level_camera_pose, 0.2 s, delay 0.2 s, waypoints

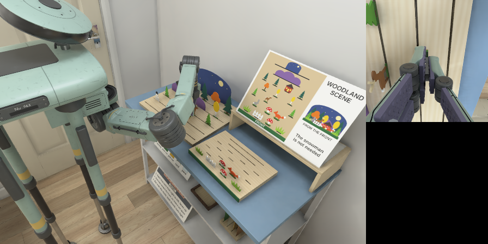R 35 716 947, -1 100 1, -76 0 -65, 2. Base. Camera 824, 1 63 77, 100 -1 0
R509679487499600501424500435002 B500500500

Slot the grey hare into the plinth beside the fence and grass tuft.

R519678463500600500425500434000 B499500500
